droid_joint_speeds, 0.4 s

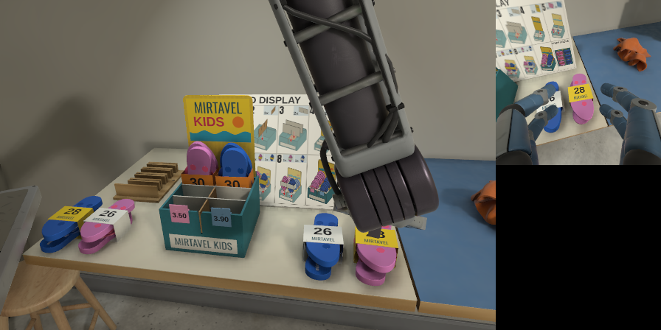R joints 23 50 107 93 52 -59, 847 -58 176, 57 61 -55, 71 -70 -4, 67, tips 19 -42 147, 18 42 146, -18 42 146, -18 -42 146. Torso joints 525. Base. Camera 483 -448 475, 31 86 -41, 93 -35 -4

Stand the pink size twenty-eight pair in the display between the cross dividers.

[-0.27, -0.14, -0.24, -0.93, -0.61, 1.06, 0.46, 0.000, 0.000, 0.000, 0.000, 0.000, 0.000, 0.000, 0.000, 0.000, 0.000, 0.000, 0.000, 0.000, 0.000, 0.000, 0.000]
